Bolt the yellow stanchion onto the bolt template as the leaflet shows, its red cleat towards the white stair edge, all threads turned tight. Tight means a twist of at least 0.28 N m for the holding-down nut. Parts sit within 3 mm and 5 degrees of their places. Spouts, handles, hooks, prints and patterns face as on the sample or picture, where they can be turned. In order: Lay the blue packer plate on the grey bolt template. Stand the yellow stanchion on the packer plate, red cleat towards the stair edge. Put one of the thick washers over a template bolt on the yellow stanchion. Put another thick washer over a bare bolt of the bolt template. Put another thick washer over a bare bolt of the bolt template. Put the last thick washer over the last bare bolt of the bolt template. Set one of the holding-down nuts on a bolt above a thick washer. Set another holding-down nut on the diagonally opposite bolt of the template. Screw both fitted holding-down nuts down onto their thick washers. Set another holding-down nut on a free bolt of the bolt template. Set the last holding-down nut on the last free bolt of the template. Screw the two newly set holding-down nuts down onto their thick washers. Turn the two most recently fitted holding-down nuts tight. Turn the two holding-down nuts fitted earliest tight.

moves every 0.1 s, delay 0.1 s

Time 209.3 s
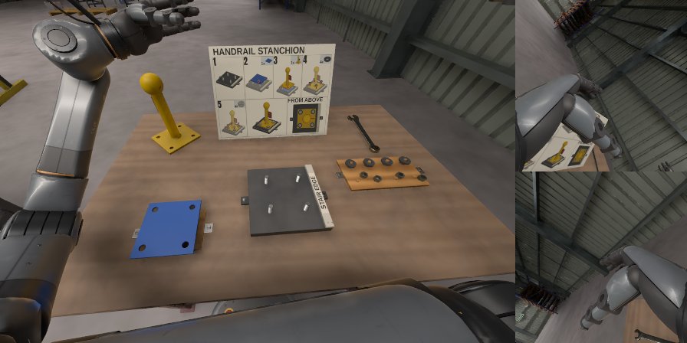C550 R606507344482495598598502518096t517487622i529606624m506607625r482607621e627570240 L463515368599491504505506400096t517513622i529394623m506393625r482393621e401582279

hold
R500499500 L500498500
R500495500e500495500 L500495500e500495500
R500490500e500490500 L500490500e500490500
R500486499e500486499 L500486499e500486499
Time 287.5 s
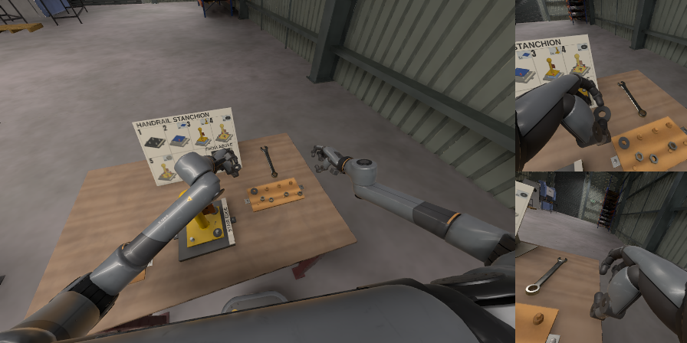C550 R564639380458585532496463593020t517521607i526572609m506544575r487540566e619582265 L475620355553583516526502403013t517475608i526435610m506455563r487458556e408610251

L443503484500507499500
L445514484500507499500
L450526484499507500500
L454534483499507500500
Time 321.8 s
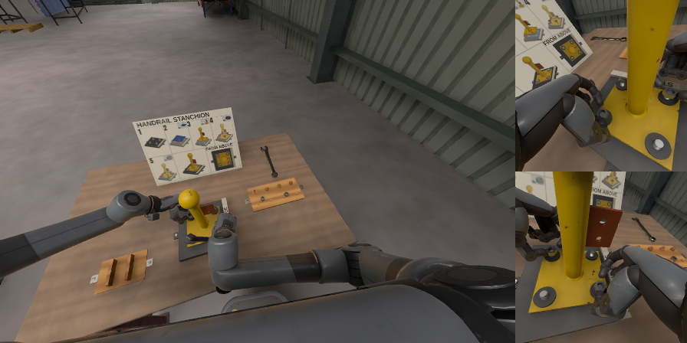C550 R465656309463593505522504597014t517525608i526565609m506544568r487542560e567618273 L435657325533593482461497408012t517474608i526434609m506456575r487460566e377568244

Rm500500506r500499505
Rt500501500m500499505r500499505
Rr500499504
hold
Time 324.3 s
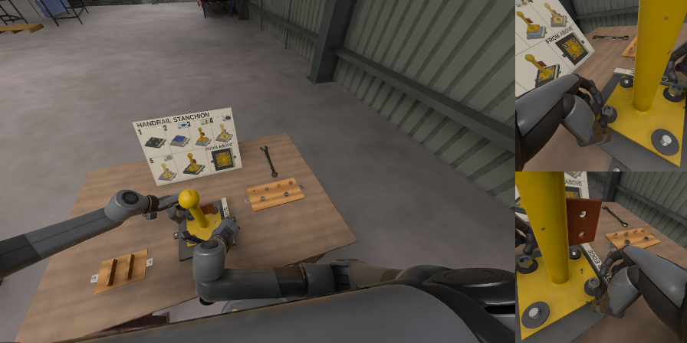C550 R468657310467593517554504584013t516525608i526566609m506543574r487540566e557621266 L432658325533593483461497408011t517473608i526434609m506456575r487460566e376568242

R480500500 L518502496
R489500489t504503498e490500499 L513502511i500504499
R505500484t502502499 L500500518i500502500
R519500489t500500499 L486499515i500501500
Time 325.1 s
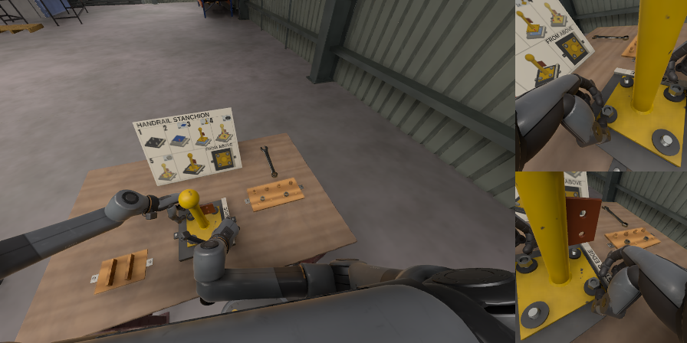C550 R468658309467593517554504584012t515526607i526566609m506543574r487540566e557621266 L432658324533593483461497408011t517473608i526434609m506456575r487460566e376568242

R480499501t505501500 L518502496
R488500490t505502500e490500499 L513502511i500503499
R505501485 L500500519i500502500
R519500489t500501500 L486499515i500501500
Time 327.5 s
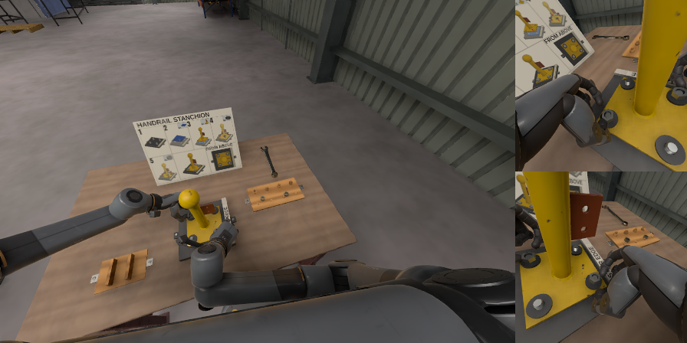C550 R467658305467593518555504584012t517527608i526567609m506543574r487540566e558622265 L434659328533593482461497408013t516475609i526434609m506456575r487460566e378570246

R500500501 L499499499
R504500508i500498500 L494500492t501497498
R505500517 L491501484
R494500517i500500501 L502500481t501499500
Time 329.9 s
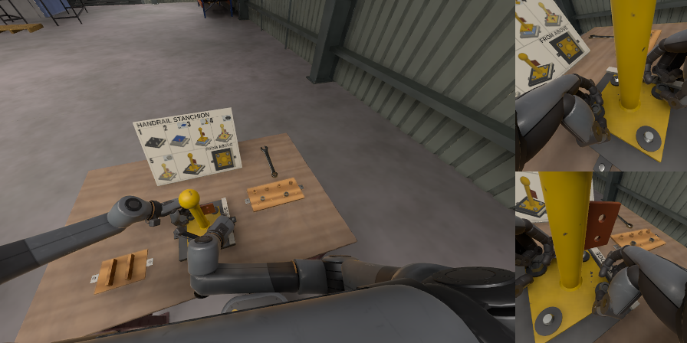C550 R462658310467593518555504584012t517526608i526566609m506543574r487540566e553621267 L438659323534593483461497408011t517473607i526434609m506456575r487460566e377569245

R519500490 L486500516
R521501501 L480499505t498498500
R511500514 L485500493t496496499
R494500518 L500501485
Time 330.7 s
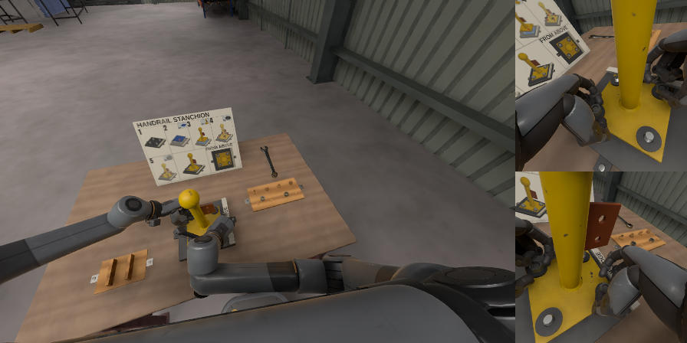C550 R462658310467593518555503584012t517526608i526566609m506543574r487540566e553621268 L438659323533593483461497408010t517473608i526434609m506456575r487460566e377569245

R519501489 L486500515
R521501501 L480500505
R511501514 L485500494t496497498
R494500519 L500501485
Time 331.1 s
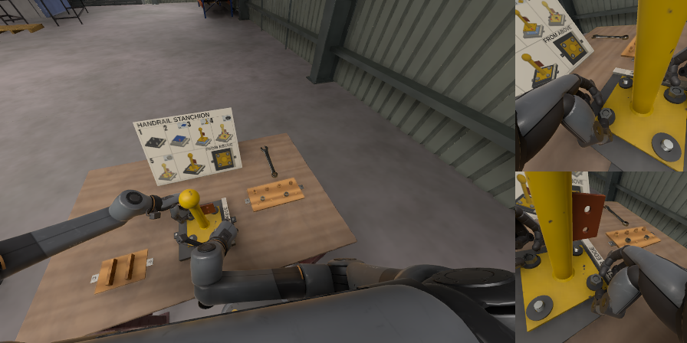C550 R467658308467593518555504584012t518527607i526566609m506543574r487540566e558621267 L433659327533593483461497408012t518474608i526434609m506456575r487460566e377569244

R481500511e482497509 L514501485t500499500
R480500500 L519501495
R489500489 L514501510
R505500485 L499500519
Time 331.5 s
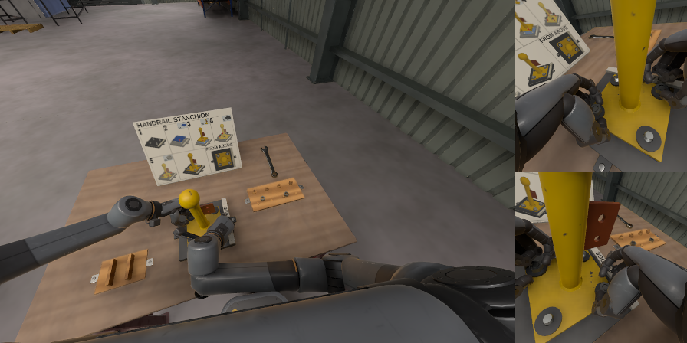C550 R462658310467593518555503584012t517526608i526566609m506543574r487540566e553621267 L438659323533593483461497408011t517473608i526434609m506456575r487460566e377569245

R519500488 L486499517
R519501497 L483498511t497496497
R510502505 L490499502t497494496
R503501508
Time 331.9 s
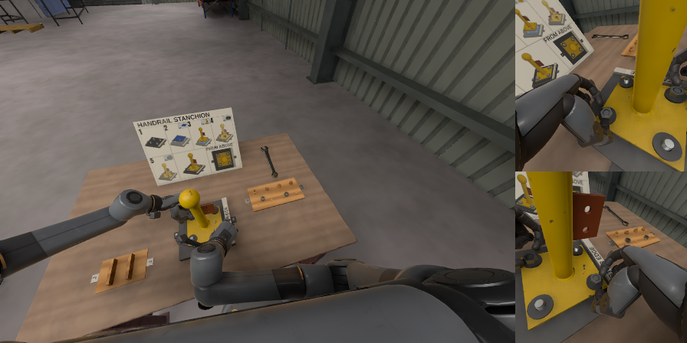C550 R467658307467593518555504584012t518527607i526566609m506543574r487540566e558622266 L433659328533593482461497408012t517474608i526434609m506456575r487460566e377570246

L498500499t500499500
hold
hold
L500500499t500501500
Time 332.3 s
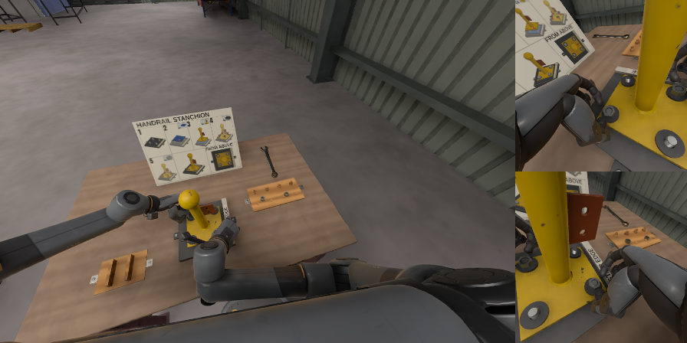C550 R468658308467593518555504584011t518527607i526566609m506543574r487540566e558622266 L433659327533593482461497408010t517473608i526434609m506456575r487460566e377570245

hold
R501500503 L498500498
R503500507 L496500494
R497500510 L501500489
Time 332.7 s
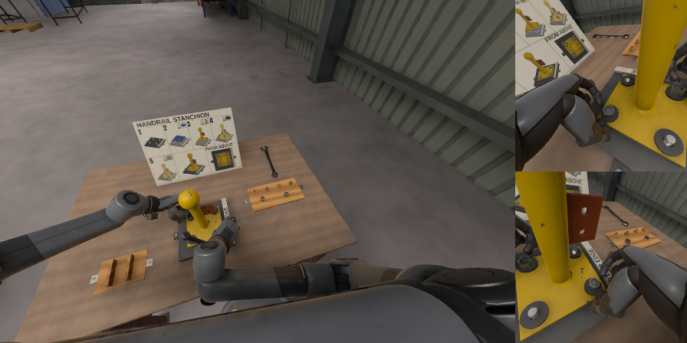C550 R468658308467593518555504584011t518527607i526566609m506543574r487540566e559621266 L432659326533593482461497408011t517473608i526434609m506456575r487460566e377569243

R485499511e485497510 L513500485
R479500506 L519501491
R483501495 L517502505
R497501485t502502500 L506501516
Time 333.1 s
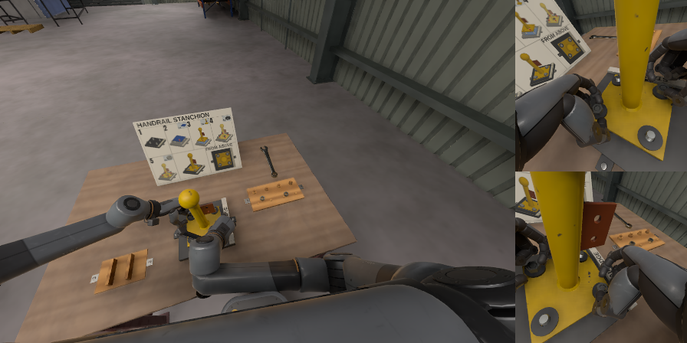C550 R462658311467593518555504584012t517526608i526566609m506543574r487540566e552621268 L437659323533593483461497408012t517473608i526433609m506456575r487460566e377568245

R514500485t500501500 L491500518
R521500495 L483498512
R518502508 L482498501t497495497
R503501518 L493501489t499496497
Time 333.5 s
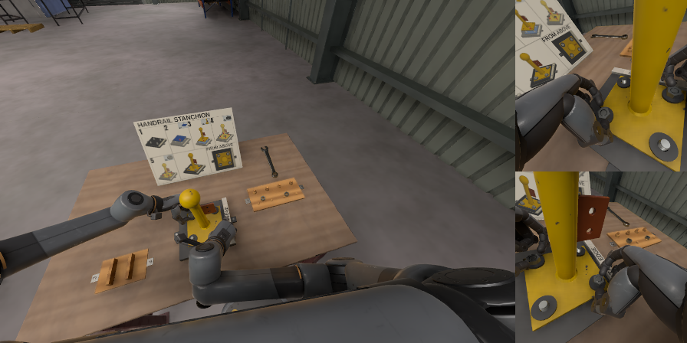C550 R467658307467593518554504584011t518527608i526567609m506543574r487540566e558622267 L433659327533593483461497408013t517475608i526434609m506456575r487460566e377569245

R486500516t500499500e486497511 L508501483t500499499
R478499506 L517500490
R482500495t505502499 L517501504
R497501486t503502499 L507500517t500500501
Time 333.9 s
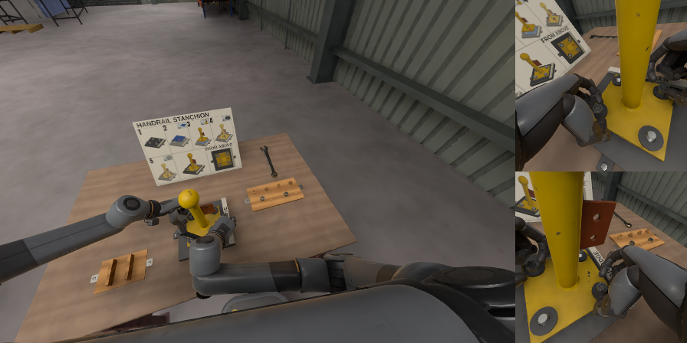C550 R462658311467593518555503584012t517526608i526566609m506543574r487540566e553621269 L437659323533593483461497408011t517473607i526434609m506456575r487460566e377568245

R514500486t501501500 L492500519
R521500495 L483499510t499499500
R517501508t499500500 L480500499
R502501518e503497509 L492502488t498497498
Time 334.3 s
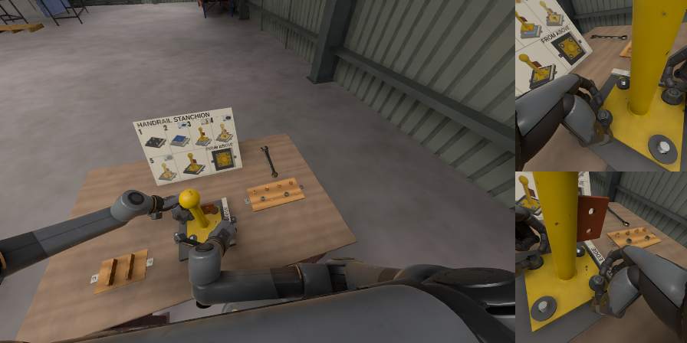C550 R467658307467593518555504584012t518527608i526567609m506543574r487540566e558622267 L433658328533593483461497408012t518475608i526434609m506456575r487460566e377569245

R486500516e487496512 L508501483t500499499
R480499506 L518500490
R484500494t503503499 L519501503
R497500485t503503499 L508500515
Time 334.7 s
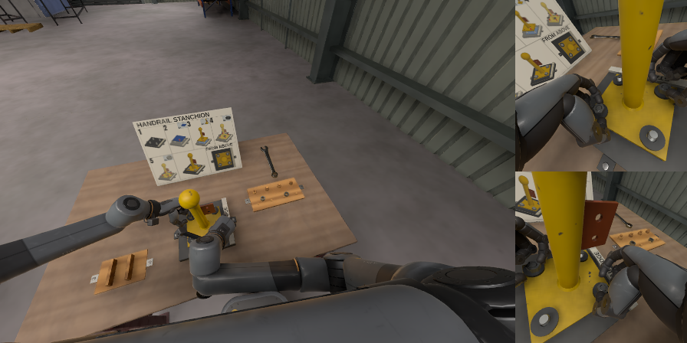C550 R463658311467593518555504584012t516526608i526566609m506543574r487540566e553621269 L437659323533593482461497408011t517473607i526433609m506456575r487460566e377568245

R514500485t501501500 L491499519t500500501
R521500495 L482499510
R517502508 L479499500t496497499
R502501518 L492501488t497497498
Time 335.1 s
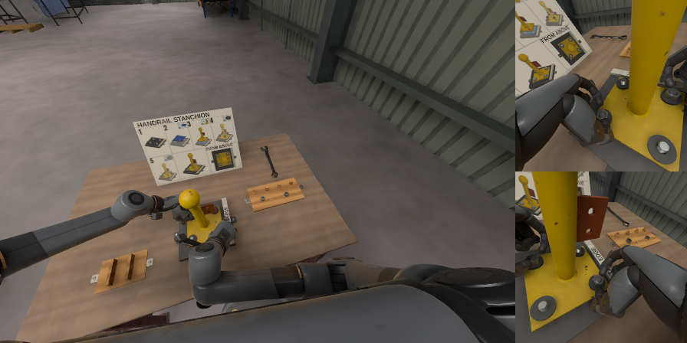C550 R467658307467593518554504584011t518527608i526567609m506543574r487540566e558621267 L433659327533593483461497408012t518474608i526434609m506456575r487460566e377569245

R486501516e487496511 L509501483t499499499
R480499506 L518500490e500500500
R484499495 L518501503t501500500
R497501486 L507501515
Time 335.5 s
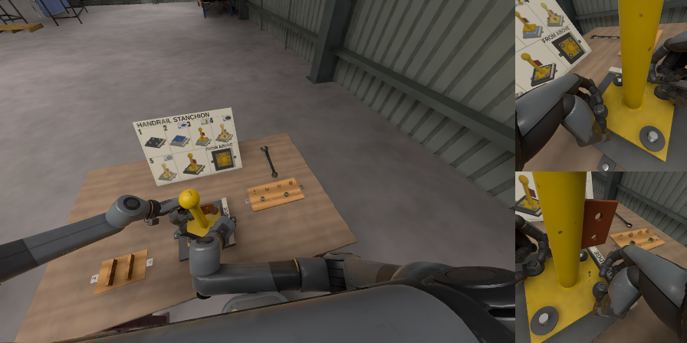C550 R463658311467593518555503584012t517526608i526566609m506543574r487540566e553621269 L437659323533593483461497408011t517473607i526433609m506456575r487460566e377569244

R514500486 L491500519
R520500493 L483499510
R520503500 L481499499t496496499
R508500505i500497499 L494500487
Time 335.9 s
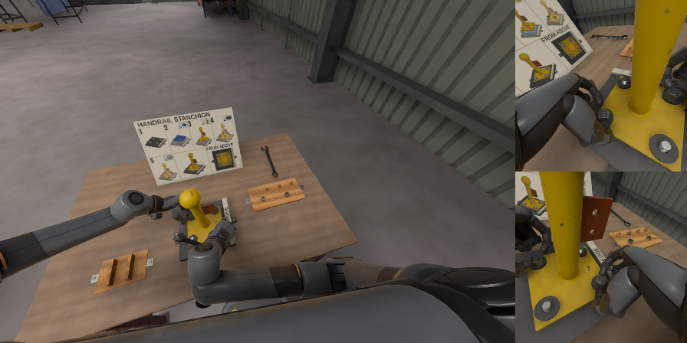C550 R467658306467593518554504584012t518527608i526567609m506543574r487540566e559621266 L434659327533593483461497408012t518475608i526434609m506456575r487460566e378570244

R502500505 L509501482t499499500
L517500490
Ri500501500 L517501503
Ri500501500 L507500514
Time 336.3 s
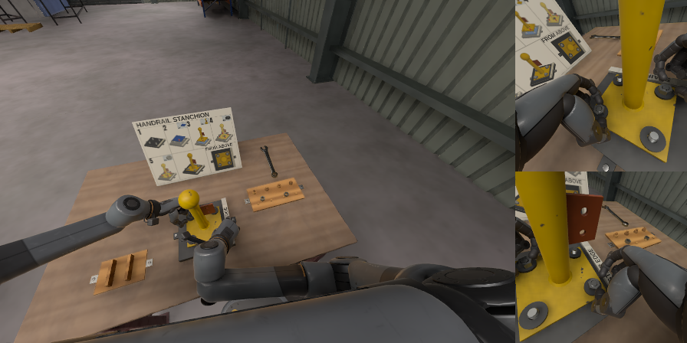C550 R468658308467593518555504584011t518527608i526565609m506543574r487540566e559621266 L437659322533593482461497408011t517473608i526434609m506456575r487460566e377569244

L492499518
Rt500499500 L484499515
L483499508t497495496
L488499504t496493495
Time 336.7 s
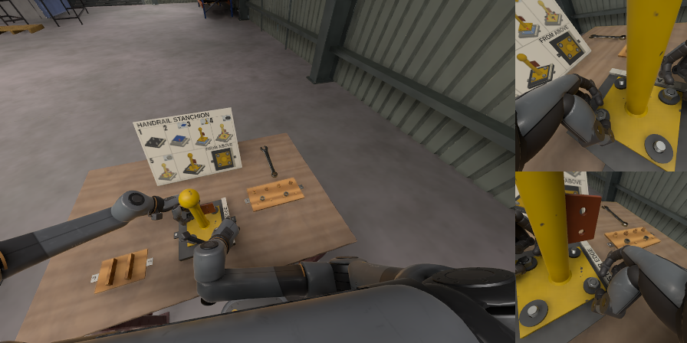C550 R468658308467593518555504584011t518527608i526566609m506543574r487540566e558621267 L434659327533592482461496408016t520478611i526434609m506456575r487460566e377570246

L496500500
Lt500499500
Lt500501501
hold
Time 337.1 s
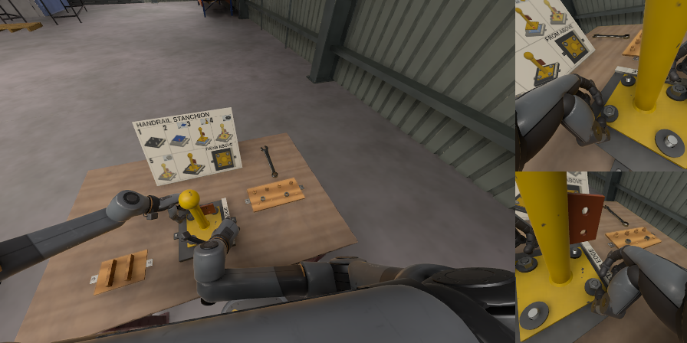C550 R468658308467593518555504584012t518527608i526566609m506543574r487540566e558621266 L433659327533593482461497408010t517472607i526434609m506456575r487460566e377570244

hold
hold
hold
R500500500
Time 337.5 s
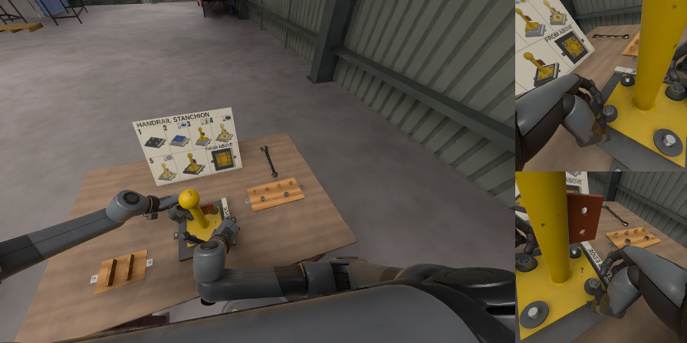C550 R468658308467593518555504584012t518527608i526566609m506543574r487540566e559621266 L433659326533593482461497408011t517473607i526434609m506456575r487460566e377570244

hold
hold
hold
R503495498 Lt500506501i500494500
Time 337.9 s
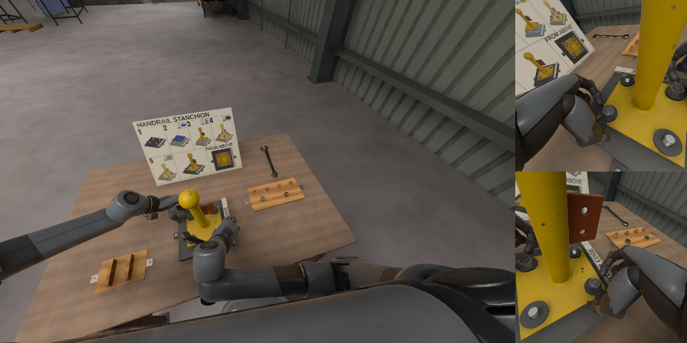C550 R468658308467593518555504584012t518527608i526566609m506543574r487540566e558621267 L433659327533593482461497408011t517473607i526434609m506456575r487460566e377570244

R508490497 Lt500510501i501489500
R515486500501499501500 Lt500510501
R522484507502498503500e527495505
R532488521503495507500e545490508 Lt500503499
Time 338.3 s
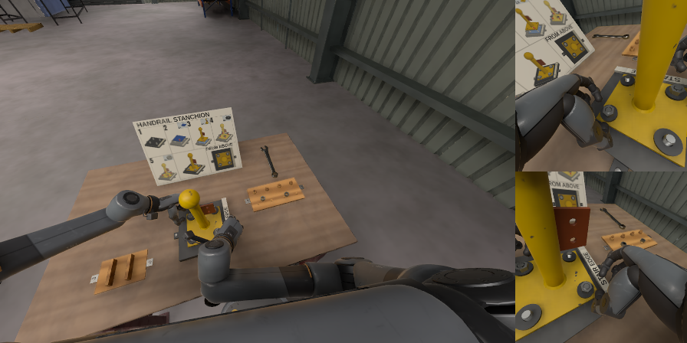C550 R474653308465592518553504585012t518527608i526566609m506543574r487540566e565621267 L433659327533593482461497408026t517483609i527424609m506456575r487460566e377570244

R539493535505493510500e559483508
R544495541505492510500e562476505
R545495541505493508500e558471503
R545496539505493505500e552468502
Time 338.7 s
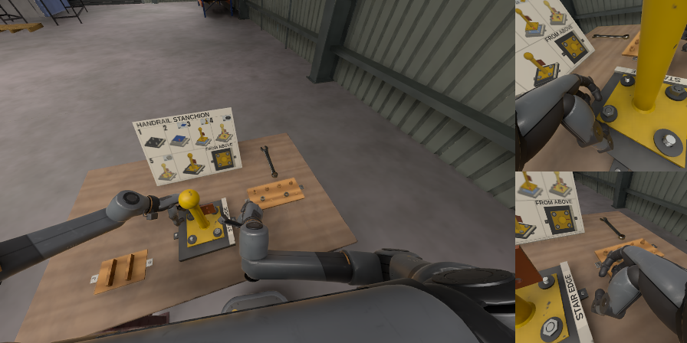C550 R490650324451585520543504590012t518527608i526566609m506543574r487540566e590611269 L433659326533593482461497408027t517484608i527423609m506456575r487460566e377570244

R546495538506493503500e546466501
R546493537506493501500e541465500
R547493537507493499500e535464499
R547492537508493498500e530465498
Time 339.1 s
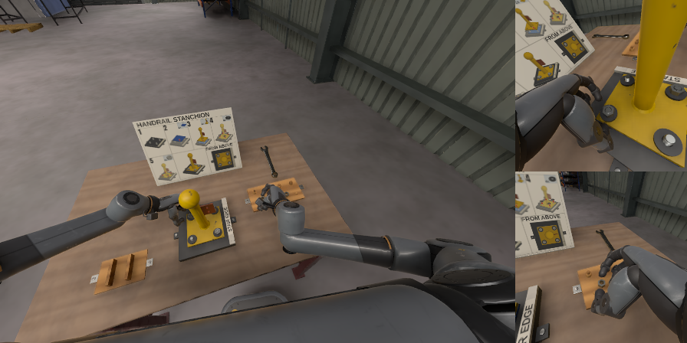C550 R510647341447582521533497594012t518527608i526566609m506543574r487540566e608596270 L433659327533593482461497408027t517484608i527423609m506456575r487460566e377570244

R548492536508493497500e525466498
R547492535508493496500e521469497
R546491535509492495500e517473496
R546491535510491494500e513479494
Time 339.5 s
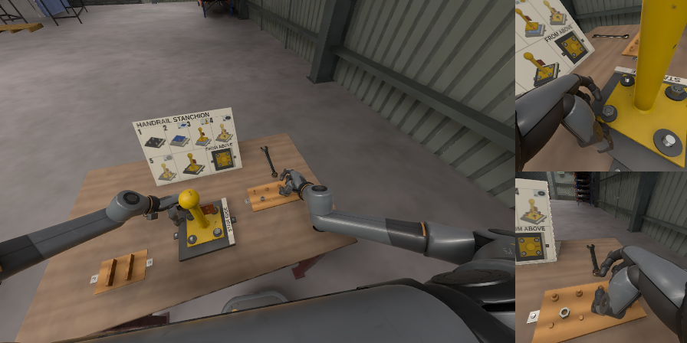C550 R530643357449582526522483596012t518527608i526566609m506543574r487540566e618582269 L433659327533593482461497408027t517484608i527423609m506456575r487460566e377570244

R547491535510491494500e509486493
R547492534510491494500e505493493
R548493533509491493500
R549494532508492492500
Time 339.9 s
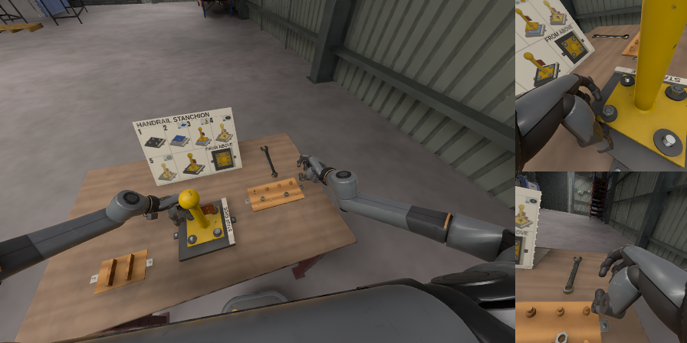C550 R551640372454583531506468595012t518527608i526566609m506543574r487540566e620578266 L433659327533593482461497408027t517484608i527423609m506456575r487460566e377570244

R546495529506493492500
R528497518503496495500 L497496501
R509499506 L494491500
R500499500 L491485495500499500500
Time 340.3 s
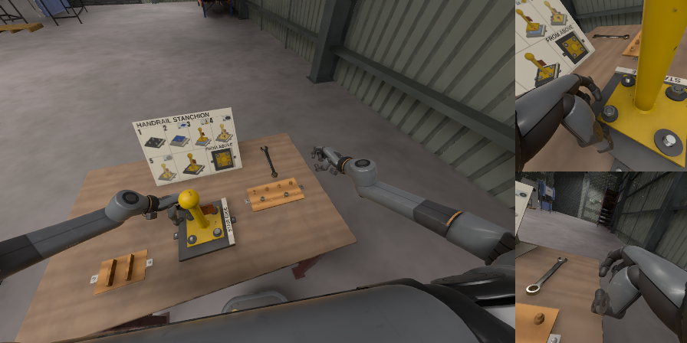C550 R564639380458585532497463593012t518527608i526566609m506543574r487540566e619581265 L431657327533593482461497408027t517484608i527423609m506456575r487460566e377568243

R499499499500500500500 L491482486499496500500
L498483470496490498500
L508487454493485496500
L516492445493483494500
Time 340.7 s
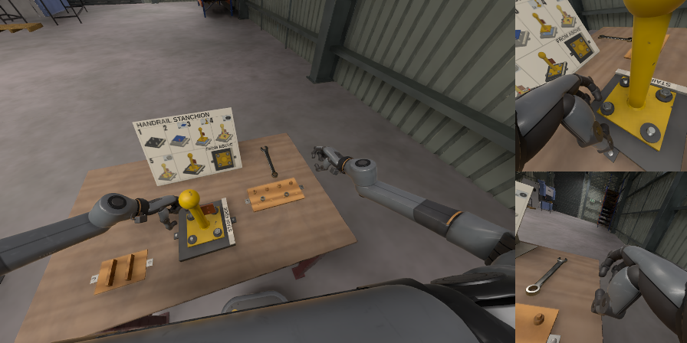C550 R564639380458585532497463593012t518527608i526566609m506543574r487540566e620581265 L431651315538591482473492404027t517484608i527423609m506456575r487460566e374557235

L522495445495482493500
L533497453496482492500
L544499464497483492500e500496495
L553500480499483493500e500515508
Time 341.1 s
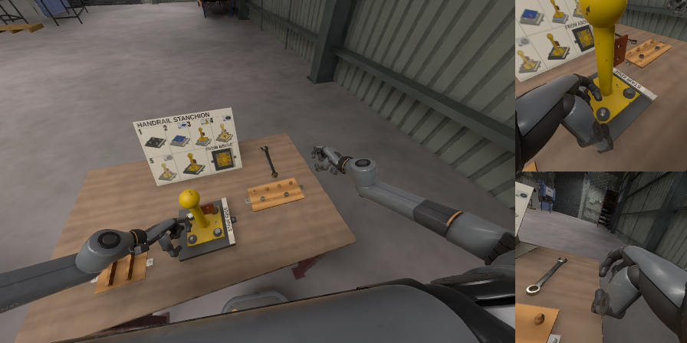C550 R564639380458585532497463593012t518527608i526566609m506543574r487540566e620581266 L446649295552585489498488401028t517484608i527423609m506456575r487460566e373550227

L557501494500482494500e501534515
L557502507501482495500e505550523
L556502517502483496500e512560529
L553503525502483497500e521565533
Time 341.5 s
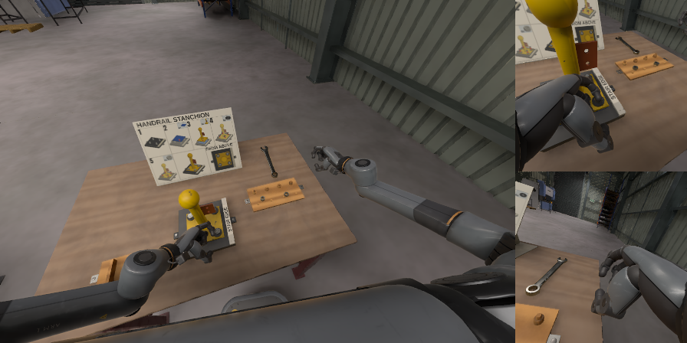C550 R564639380458585532497463593012t518527608i526566609m506543574r487540566e620581265 L470649297560580505524489403028t517484608i527423609m506456575r487460566e376569236

L551503531503483499500e531565536
L549503536503483501500e541561539
L547502540502484503500e549555540
L545502542501485505500e556546540
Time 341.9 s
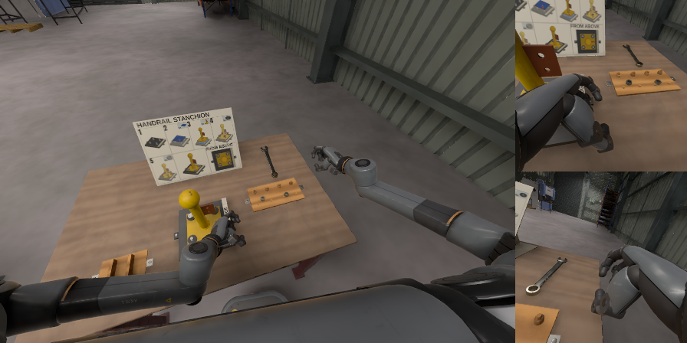C550 R564639380458585532497463593012t518527608i526566609m506543574r487540566e620581265 L491650313557579522546491412028t517484608i527423609m506456575r487460566e392595252

L544503542500485506500e562536539
L543503543499486506500e566526538
L543503545498487507500e568517536
L543505545497488508500e571508534
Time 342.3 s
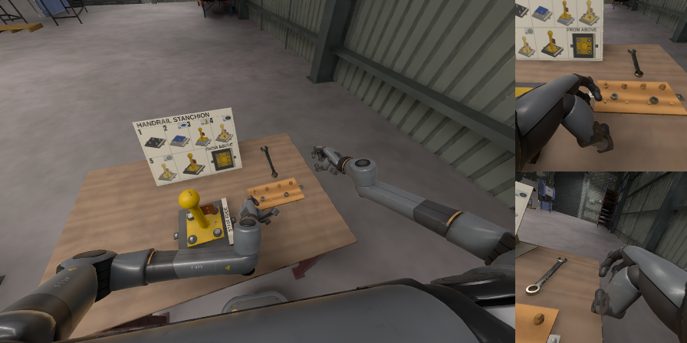C550 R564639380458585532497463593012t518527608i526566609m506543574r487540566e620581265 L509652332544585531564494424028t517484608i527423609m506456575r487460566e420607268

L543507543495490508500e571496534
L540509539494493508500e566488529
L533509533494495508500e559485521
L519506519
